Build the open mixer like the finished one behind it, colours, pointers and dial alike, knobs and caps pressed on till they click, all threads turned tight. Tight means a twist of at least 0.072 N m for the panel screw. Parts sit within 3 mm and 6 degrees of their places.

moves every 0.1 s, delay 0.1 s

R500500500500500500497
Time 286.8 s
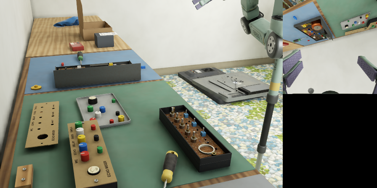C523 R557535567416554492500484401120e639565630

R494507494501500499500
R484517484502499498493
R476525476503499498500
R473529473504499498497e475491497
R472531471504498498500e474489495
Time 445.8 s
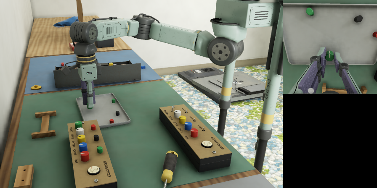C523 R454606493500600500532500405019e501556569

R528482492500535500500e506482504
R535489489500545500500e507480504
R538493488500549499500e507481503
R539493488500551499500e506481500
R540493488500551499500e507478499
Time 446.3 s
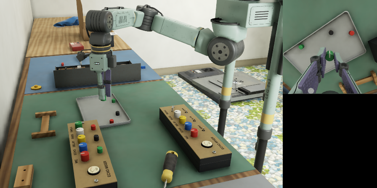C523 R471599487499600500460500408019e505546571

R540493487500551499500e508476499
R540493488500551499500e503488498
R539493488500550499500e502491497
R539494487500550499500e499495495
R539494487500551500500e498494493
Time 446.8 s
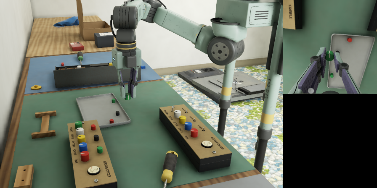C523 R493595481500600500403500478019e507538569

R538495488500549500500e496497491
R538496488500549499500e496496490
R538497488499549499500e498493489
R537498488499549500500e496495487
R536499489500547499500e489507483
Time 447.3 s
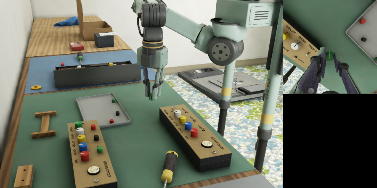C523 R513593474499600500422500563019e505535564

R532501490500541499500e485514481
R523506492500530499500e488512485
R513510496500518500500e494505492
R505509499500508500500e499500498
hold
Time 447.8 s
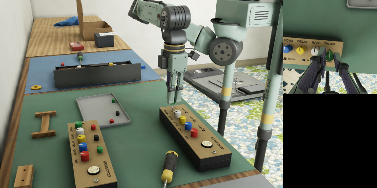C523 R526596471500600500467500594019e501539557

hold
hold
R500504500500501500500
R499507499
R499508499500501500500
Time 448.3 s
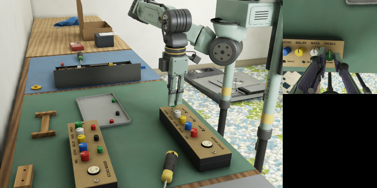C523 R526598471500600500469500595019e501539557

R499508500
R500509500
R500512500
R500509500
R500509500
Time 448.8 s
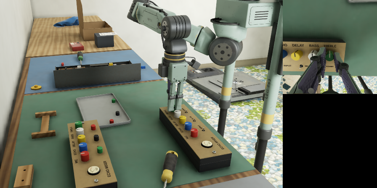C523 R526601470500600500469500595019e500541557

R500513500
R500515500
R500515500
hold
R500507500
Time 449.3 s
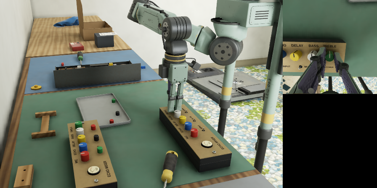C523 R526602471499600500469500595019e500541557

R500501500
R500499500
R500497500
hold
hold
R500500500500500500500
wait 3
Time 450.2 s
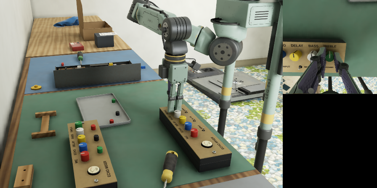C523 R526602471499600501469499595018e500541557

R500500500500500500510
R500500500500500500508
hold
hold
R500495500
R499484500499500499500
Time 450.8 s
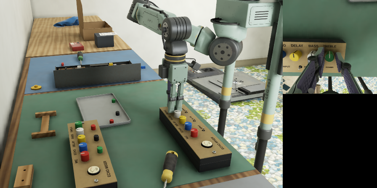C523 R526602471499600501469499595027e500541557

R493478505
R480483516
R468492524500500500495
R461498530
R460502531e514514533
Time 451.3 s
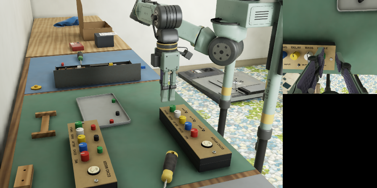C523 R516594478500600499469501595024e504545569

R460505531501501500500e515511529
R460507531
R460509531
R460510532
R460510531
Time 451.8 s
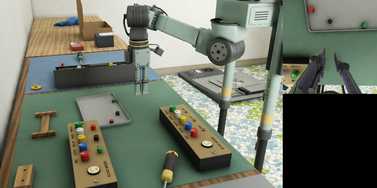C523 R494598495501600499470501595022e511553583

R460510531e511510516
R461510530e509508512
R466510526e506507508
R478513516
R490513507
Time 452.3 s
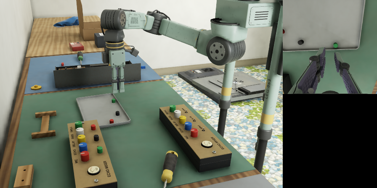C523 R475603510501600500470501595022e515559589

R497507501
R499502500500501501500
hold
hold
R500507500500501500500
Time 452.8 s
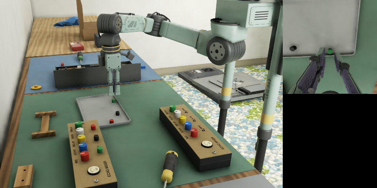C523 R473606511500600500471500596022e516560590

R500515501500502500500
R500517501500502500500
R500514500
R500508500
hold
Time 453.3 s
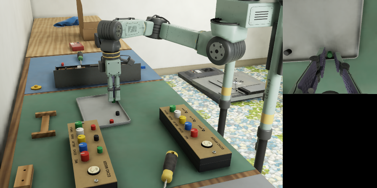C523 R473612511500600500473500596022e516564590

hold
R500500500500500500478
hold
hold
hold
hold
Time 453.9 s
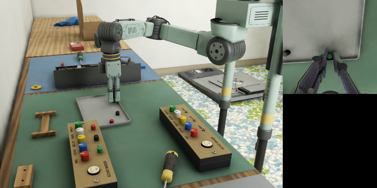C523 R473613511500600500473500596012e516564590

hold
hold
hold
hold
hold
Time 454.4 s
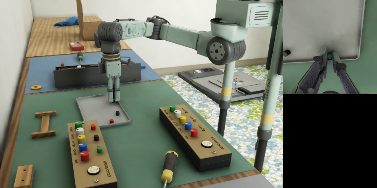C523 R473613511500600500473500596011e516564590

R500488500
R501476499e500486498
R509472491e498482495
R518474482e495482491
R528480472e491485487
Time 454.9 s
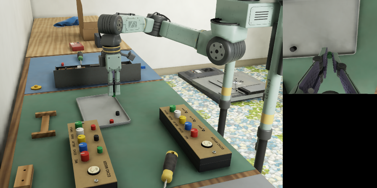C523 R476603509500600500473500596011e515557588

R535486465e488486483
R538489462
R539490462
R539490462500499499500
R538491462e484483468
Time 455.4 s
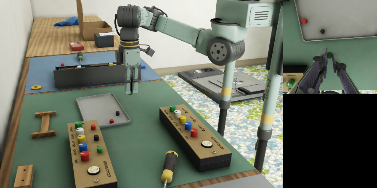C523 R495596490500600500473500596011e507550576

R538493461e485481466
R538495462e486483464
R539497462499499500500e487485460
R539498460e488485456
R539500461e490486454
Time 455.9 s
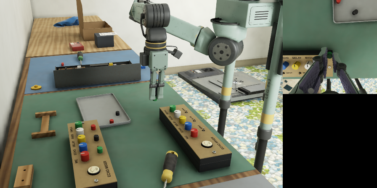C523 R515593469499600500472499596011e500540555

R539500461e487496449
R539500461e487504445
R538500462
R538501462e497503442
R535503465499499500500e498510445
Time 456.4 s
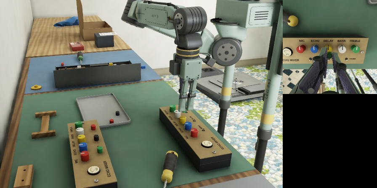C523 R536593449500600500472499596011e495538526

R524511475
R511516489
R503511497
hold
R500501500
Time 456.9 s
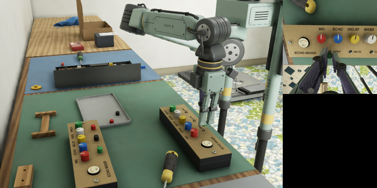C523 R545598440500600500471500596011e495542515

hold
hold
R500503501
R500507501
R500509500
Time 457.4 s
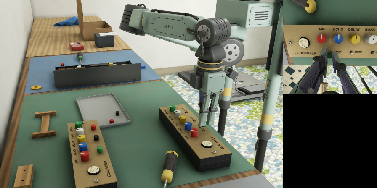C523 R545599440500600500471500596011e495543515

R500508500
R500508500
R500509500
R500513500
R500516500501500499500
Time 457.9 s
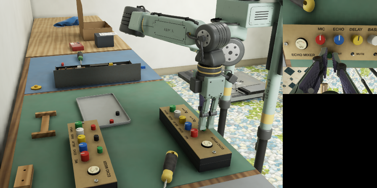C523 R545601440499600499471501596011e494544515

hold
R500514500
R500508500
R500502500
R500500500
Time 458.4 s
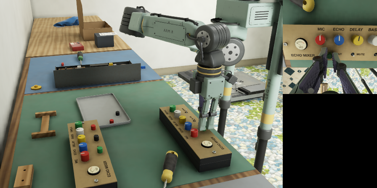C523 R545602440500600500471500596011e494544515

R500498500
hold
hold
R500500500
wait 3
R500500500500500500510
R500500500500500500508
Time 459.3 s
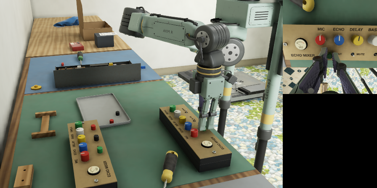C523 R545602440500600500471500596012e494544515

hold
hold
R500496500
R499484501
R493478505
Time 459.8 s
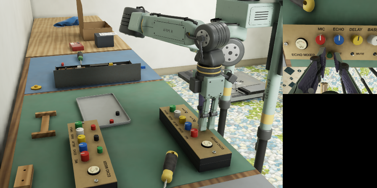C523 R545599440500600500471500596019e495543515

R478484516
R464492524500501500500
R457498529
R457500529e499511546
R456500530e503508545
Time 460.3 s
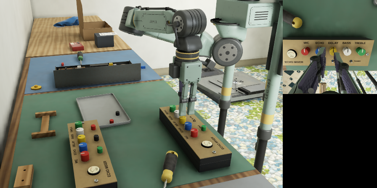C523 R527594452501600499471501596019e493547535

R456501530501501501500e504510542
R456503530e505512540
R456505530e511499541
R456507530500501500500e514495539
R458508529e511504532
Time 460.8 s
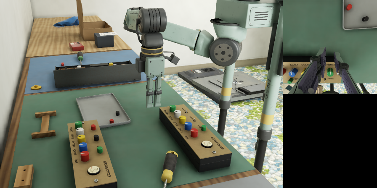C523 R504596468500600500473500596019e498549557

R457511529e509512528
R457512529
R458512529501501501500
R463512524
R477514515
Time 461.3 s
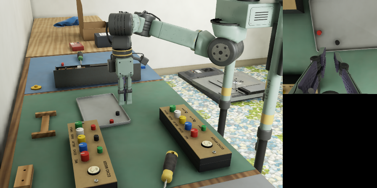C523 R482602483501600500474500597019e502557570

R489514507
R497507502
R499502500
hold
hold
R501509500500498500500e501502503
